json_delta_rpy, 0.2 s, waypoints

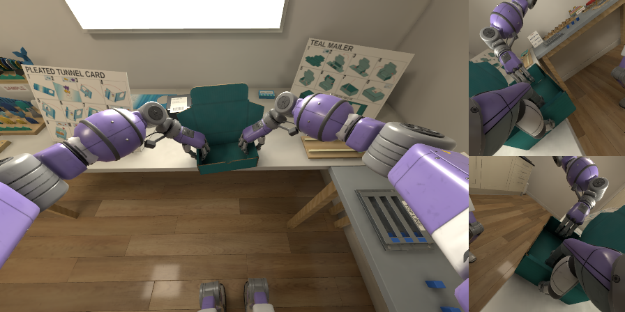R 537 -100 833, 0 1 -100, -7 100 1, 19, tips 15 31 124, 22 63 125, 4 65 125, -13 64 121. L 520 110 835, 1 -1 -100, 2 100 -1, 3, tips 19 -40 123, 21 -58 125, 4 -57 124, -12 -55 121. Base. Camera 149 -5 1329, 59 -4 -80, -7 -100 0

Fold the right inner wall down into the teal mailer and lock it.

{"right": {"position": {"x": -0.1, "y": -2.1, "z": -2.7}, "rotation": {"roll": -0.3, "pitch": 0.0, "yaw": -0.2}, "grip": 0.05, "thumb": {"thumb_x": 2.0, "thumb_y": 20.5, "thumb_z": -7.5}, "index": {"index_x": -1.1, "index_y": -15.3, "index_z": -5.1}, "middle": {"middle_x": 0.1, "middle_y": -5.1, "middle_z": -1.9}, "ring": {"ring_x": 1.0, "ring_y": -4.8, "ring_z": -1.0}}, "left": {"position": {"x": -1.5, "y": 2.7, "z": -9.7}, "rotation": {"roll": 0.6, "pitch": 0.6, "yaw": -0.2}, "grip": 0.00, "thumb": {"thumb_x": 1.1, "thumb_y": -29.3, "thumb_z": -14.9}, "index": {"index_x": -1.5, "index_y": 17.6, "index_z": -7.4}, "middle": {"middle_x": 0.3, "middle_y": 8.6, "middle_z": -4.2}, "ring": {"ring_x": 0.6, "ring_y": 4.1, "ring_z": -1.4}}}
